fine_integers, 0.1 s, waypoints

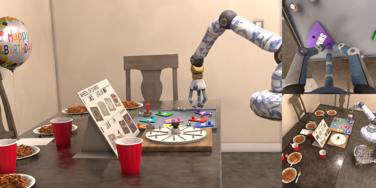R 484 -313 809, 0 0 -100, 81 -59 0, 23, tips 0 -20 146, 17 10 146, -17 10 147. Base. Camera 403 2193 1292, 16 -97 -16, -99 -15 -5
48387,-31349,80871,-27925,-14274,2,2328,0,-1979,14622,1699,994,14634,-1686,969,14651,0,0,0

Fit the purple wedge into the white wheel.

48436,-31215,79746,-27925,-14270,4,1667,0,-1811,14539,1518,905,14546,-1421,877,14561,-6,-27,0
